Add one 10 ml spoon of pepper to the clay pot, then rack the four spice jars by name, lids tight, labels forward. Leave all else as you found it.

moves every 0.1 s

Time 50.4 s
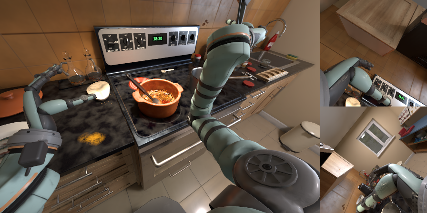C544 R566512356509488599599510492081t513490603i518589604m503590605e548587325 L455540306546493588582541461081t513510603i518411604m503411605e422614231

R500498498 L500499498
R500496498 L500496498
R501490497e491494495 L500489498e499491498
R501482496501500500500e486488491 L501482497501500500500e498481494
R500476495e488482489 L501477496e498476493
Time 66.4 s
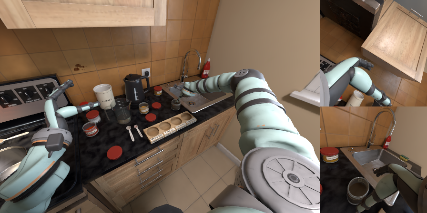C538 R540617423464590526558500581081t513490603i518589604m503590605e573542335 L448544319546495589581544461081t513510603i518411604m503411605e413613236

L512501501498499512500e499496505
L516503503498499518500e499495507
L521505504498499524500e496493509
L525507504498499529500e494490511
L527508505498498534500e494487512
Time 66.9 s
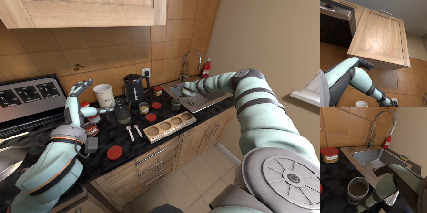C538 R540617423464590526558500581081t513490603i518589604m503590605e573542335 L459548322540518590556573460081t513510603i518411604m503411605e411610240

L528511505498498539500e493484513
L530514504499498544500e492482514
L529517504501497549500e491481516
L527519504503497554500e491479516
L525520503505497558500e492477517
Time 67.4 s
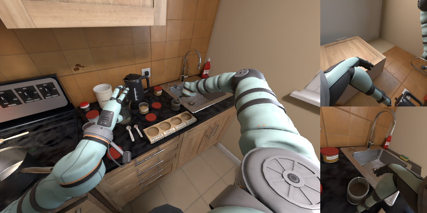C538 R540617423464590526558500581081t513490603i518589604m503590605e573542335 L474559325504539592477590463081t513510603i518411604m503411605e408600249

L522521503507497561500e492474517
L519522503508497563500e492472516
L514521503511497566500e493470516
L510520503513497568500e493469515
L507519504514498569500e495468515
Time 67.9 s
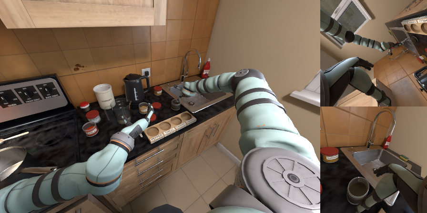C538 R540617423464590526558500581081t513490603i518589604m503590605e573542335 L481570328469497595405512470081t513510603i518411604m503411605e404586257

L504516505516499570500e495467513
L501516505517499570500e496467512
L498515505517500570500e497467510
L496514505517501569500e498467509
L494513505518501567500e499467508
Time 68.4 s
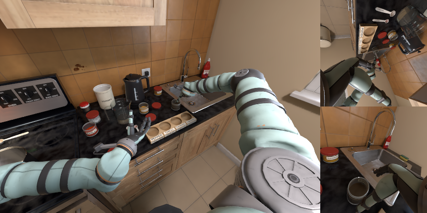C538 R540617423464590526558500581081t513490603i518589604m503590605e573542335 L483578332513447584461419455081t513510603i518411604m503411605e402568263

L491513506517501565500e500468506
L488512507516502564500e500469504
L486512507515502560500e500471503
L484512506514502556500e502472503
L481510507512501553500e501473501
